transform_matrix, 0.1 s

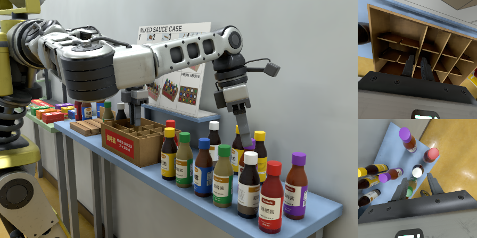R 336 -578 187, 18 -19 -97, -71 -70 0, 50. L 389 -24 106, 0 0 -100, 3 -100 0, 20. Base. Camera -213 -1031 390, 61 76 -23, 78 -62 0
right matrix: 0.678 -0.713 0.180 0.336 -0.688 -0.701 -0.187 -0.578 0.260 0.003 -0.966 0.187; gripper: 0.050
left matrix: 1.000 0.026 0.002 0.389 0.026 -1.000 -0.001 -0.024 0.002 0.001 -1.000 0.106; gripper: 0.020
base: 0.000 0.000 0.000

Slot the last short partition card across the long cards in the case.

left matrix: 0.985 0.174 0.002 0.390 0.174 -0.985 -0.001 -0.013 0.002 0.001 -1.000 0.148; gripper: 0.026
